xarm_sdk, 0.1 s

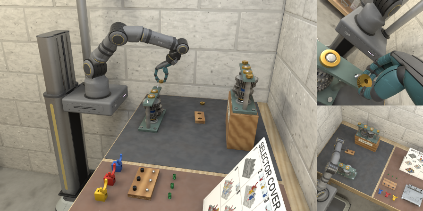R 414 41 1013, 1 1 -100, -98 21 0, 20, tips 11 22 104, 20 55 106, 5 54 105. Base. Camera 681 -1293 1478, -19 89 -41, 98 21 0
arm.set_servo_cartesian([414.5, 41.2, 1013.4, -179.8, 0.4, -102.0])
arm.set_gripper_position(215)
arm.move_thumb(11.1, 21.9, 104.3)
arm.move_index(19.9, 55.2, 105.8)
arm.move_middle(5.0, 54.5, 105.0)
base.move(0.0, 0.0, 0.0)

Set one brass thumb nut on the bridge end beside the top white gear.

arm.set_servo_cartesian([394.8, 36.6, 1010.3, -179.7, 0.1, -91.9])
arm.set_gripper_position(57)
arm.move_thumb(13.7, 42.6, 97.5)
arm.move_index(18.0, 42.0, 101.6)
arm.move_middle(4.7, 46.3, 101.8)
base.move(0.0, -0.1, 0.0)
